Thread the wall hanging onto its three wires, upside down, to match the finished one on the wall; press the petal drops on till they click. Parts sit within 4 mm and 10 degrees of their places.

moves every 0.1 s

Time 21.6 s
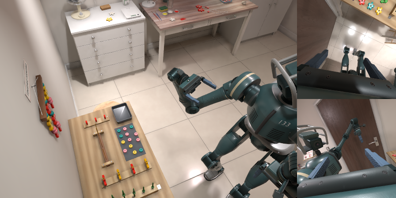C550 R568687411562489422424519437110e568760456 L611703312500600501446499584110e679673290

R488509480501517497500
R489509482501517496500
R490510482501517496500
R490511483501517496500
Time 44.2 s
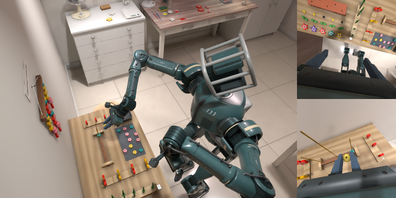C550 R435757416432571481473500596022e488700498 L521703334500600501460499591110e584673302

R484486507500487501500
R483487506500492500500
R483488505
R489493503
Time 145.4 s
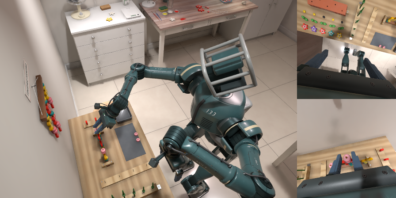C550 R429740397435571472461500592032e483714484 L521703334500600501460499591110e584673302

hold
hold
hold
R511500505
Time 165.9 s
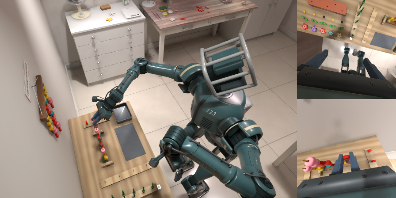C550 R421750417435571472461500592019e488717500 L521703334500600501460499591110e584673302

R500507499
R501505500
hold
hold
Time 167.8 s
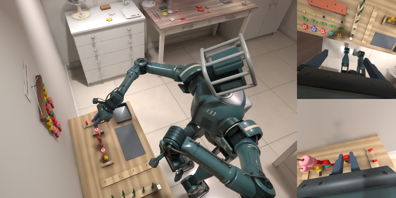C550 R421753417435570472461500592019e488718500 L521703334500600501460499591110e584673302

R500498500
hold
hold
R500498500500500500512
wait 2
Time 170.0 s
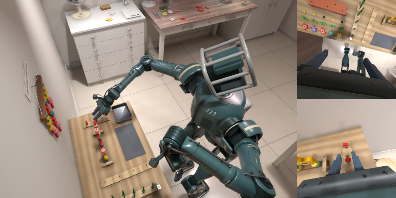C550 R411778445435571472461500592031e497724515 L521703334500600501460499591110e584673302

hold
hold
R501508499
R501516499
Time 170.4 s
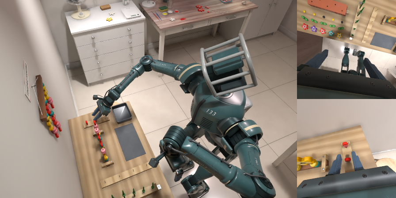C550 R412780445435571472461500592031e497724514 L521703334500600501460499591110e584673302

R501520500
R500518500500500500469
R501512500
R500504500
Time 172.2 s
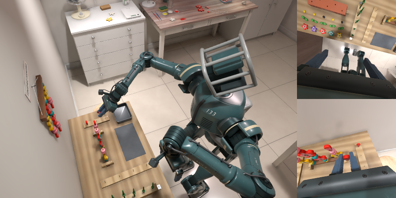C550 R427753431435571473461500592019e496717515 L521703334500600501460499591110e584673302

R516471462
R516471462
R515472462
R515472462
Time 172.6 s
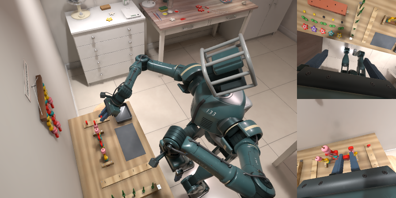C550 R434740415435571473461500592019e489713503 L521703334500600501460499591110e584673302

R512472463
R509473464
R502480472
R497487482
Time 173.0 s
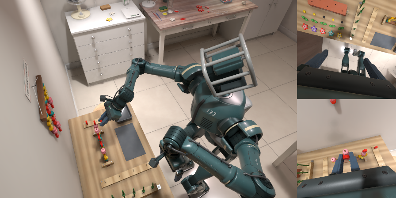C550 R436730401435571473461500592019e484709489 L521703334500600501460499591110e584673302

R496494492
hold
R500500500
R500500500
R498500499
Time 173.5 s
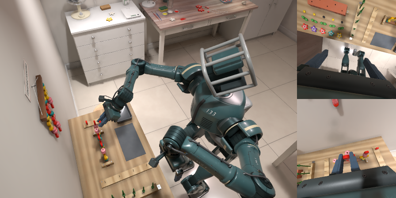C550 R436729400435571473461500592019e484708487 L521703334500600501460499591110e584673302

R489501495
R482502492
R485503493
R492503497
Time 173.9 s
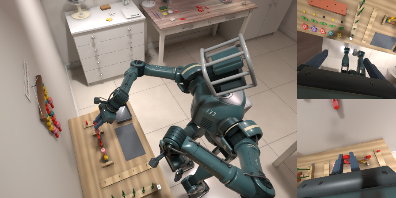C550 R430730397435571473461500592019e483708483 L521703334500600501460499591110e584673302

R497505499
R498507499
R499507499
R500505500
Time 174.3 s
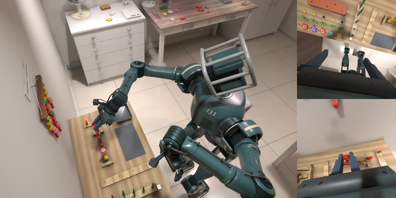C550 R429732397435571473461500592019e483709483 L521703334500600501460499591110e584673302

hold
hold
hold
R500503501e500499501
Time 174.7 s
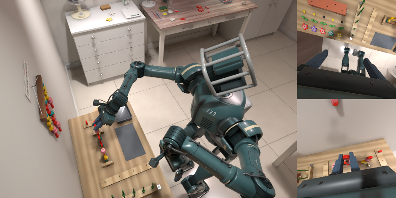C550 R429733397435571472461500592019e483710483 L521703334500600501460499591110e584673302

R500506501e501499504
R500508500
R500511500
R500514500
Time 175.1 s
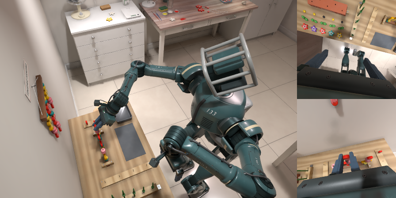C550 R429734397434569472461500592019e483709484 L521703334500600501460499591110e584673302

R500515500
R500515500
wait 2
R500509500
R500503500
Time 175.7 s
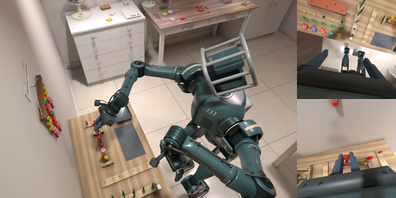C550 R429734397433569472461500592019e483710484 L521703334500600501460499591110e584673302

R500501500
R500499500
hold
hold
hold
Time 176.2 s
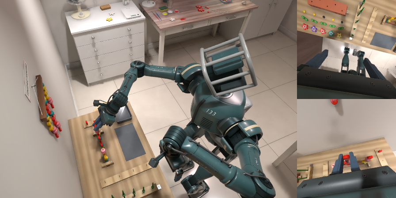C550 R429734397435571472461500592019e483709484 L521703334500600501460499591110e584673302

R500498500500499500512
hold
hold
hold
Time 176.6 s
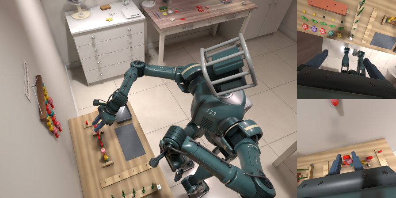C550 R429733397435571472460500592031e483709484 L521703334500600501460499591110e584673302

R502501500
R512501505
R521502511
R518508522
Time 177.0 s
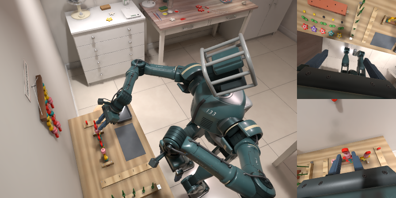C550 R435734400435571472460500592031e484709487 L521703334500600501460499591110e584673302

R509517531
R497525537
R488529539
R483531540
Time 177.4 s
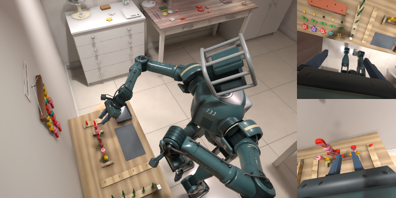C550 R433745417435571472460500592031e488714502 L521703334500600501460499591110e584673302

R483531539
R482530540
R483530539
R482531538
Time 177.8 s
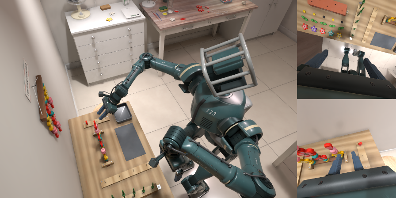C550 R425758434436571472460500592031e496718514 L521703334500600501460499591110e584673302

R479531536
R471530525
R463529513
R458527500e483509474
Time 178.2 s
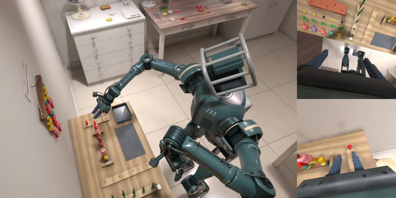C550 R411771443436571472460501592031e497722515 L521703334500600501460499591110e584673302

R457523492e480508467
R465516491500501501500
R477510493
R489505496
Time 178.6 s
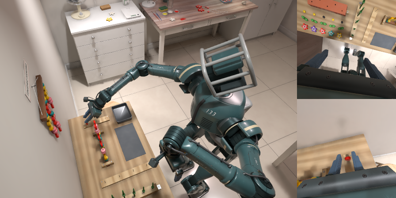C550 R398778440435571472461500592031e490725503 L521703334500600501460499591110e584673302

hold
hold
hold
R500507500
R500515500
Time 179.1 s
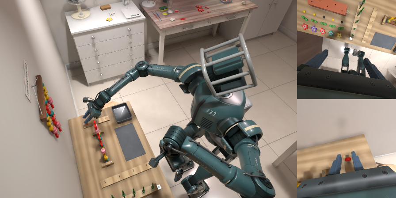C550 R398779440435571472461500592031e490725502 L521703334500600501460499591110e584673302

R500520499
R500518499500500500469
R500511499
R500504500
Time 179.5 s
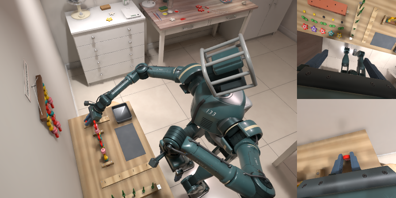C550 R398786439435571472461500592020e490728500 L521703334500600501460499591110e584673302

hold
hold
R500492500
R502482501
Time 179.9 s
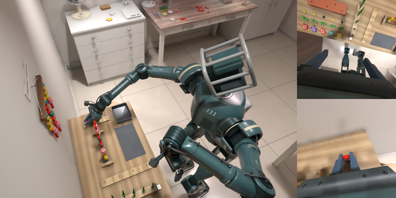C550 R398785439435571472461500592019e490728501 L521703334500600501460499591110e584673302

R511470502
R523464504
R535465506
R542469505
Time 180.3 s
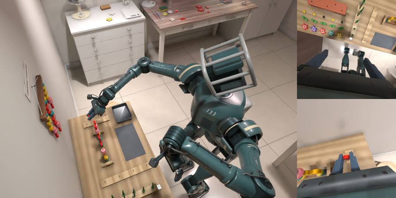C550 R407771441435571472461500592019e494722511 L521703334500600501460499591110e584673302

R544473496
R541476484
R533482469
R526487456e485498479
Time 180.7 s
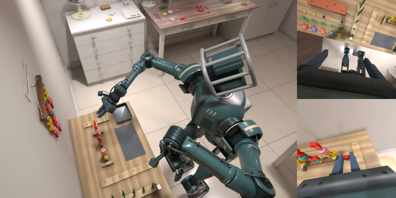C550 R425761435435571472461500592019e497719516 L521703334500600501460499591110e584673302

R522490450e480497470
R521490450e480501465
R521490450e481502462
R521491450e483501461
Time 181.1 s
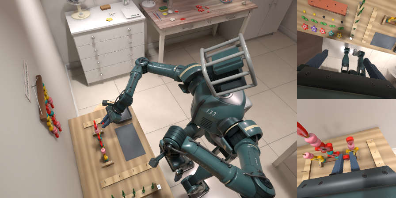C550 R434756414435571472461500592019e489719501 L521703334500600501460499591110e584673302

R521491450500499500500e484497457
R520490450e487497456
R519490451
R516488453
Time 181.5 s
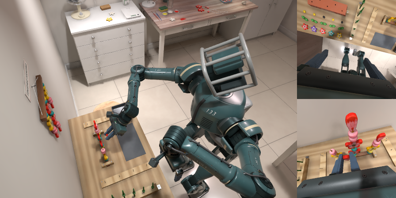C550 R443752392435571472460500592019e483718482 L521703334500600501460499591110e584672302

R506488463
R497489476
R496494489
hold
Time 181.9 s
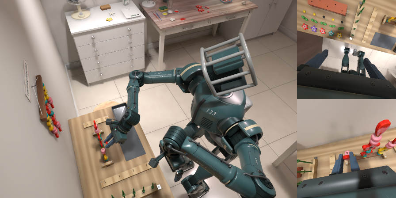C550 R444748380435571472461500592019e482716470 L521703334500600501460499591110e584673302

R500500500
hold
R498500500
R489501496
R482501492
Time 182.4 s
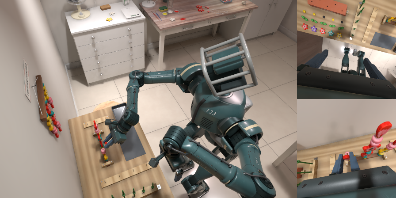C550 R442748380435571472460500592019e482716470 L521703334500600501460499591110e584673302

R485502493
R492502496500500500500
R497505499
R499508499
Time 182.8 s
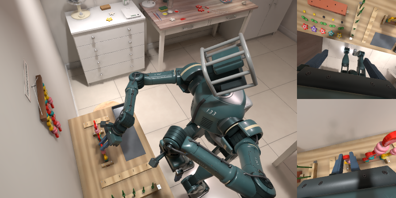C550 R438749378435571472461500592019e482717467 L521703334500600501460499591110e584673302

R499508499
R500505500
hold
hold
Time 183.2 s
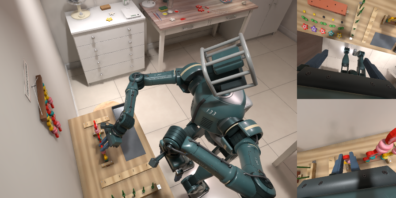C550 R438752378435571472460500592019e482718467 L521703334500600501460499591110e584673302

hold
R500503500
R500506500
R500508500
R500511500
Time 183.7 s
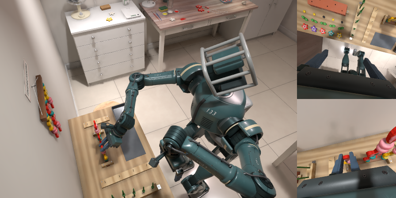C550 R438752378434570472461500592019e482719467 L521703335500600501460499591110e584673302

R500514500
R500515500
R500515500
hold
hold
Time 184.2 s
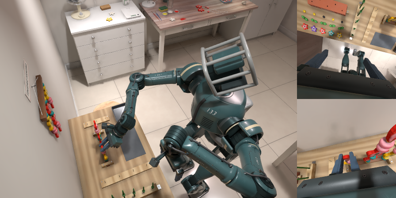C550 R438753378433569471461500592019e482719468 L521703335500600501460499591110e584673302

R500509500
R500503500
R500500500
R500499500
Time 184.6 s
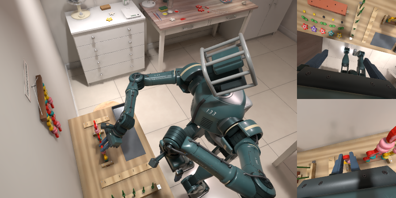C550 R438753378435571472461500592019e482719467 L521703334500600501460499591110e584673302

R500498500
hold
hold
R500498500500500500512
hold
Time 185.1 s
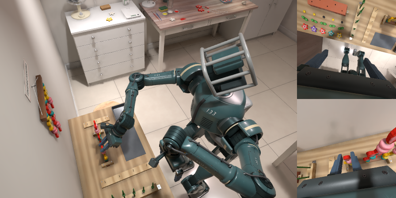C550 R438752377435571472461501592030e482718467 L521703334500600501460499591110e584673302

hold
hold
R506499502
R518496507
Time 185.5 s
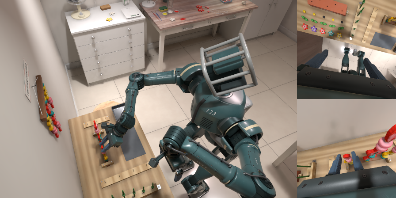C550 R440752378435571472461500592031e482718468 L521703334500600501460499591110e584673302

R527487512500500500539
R531475514
R533467514
R534464514
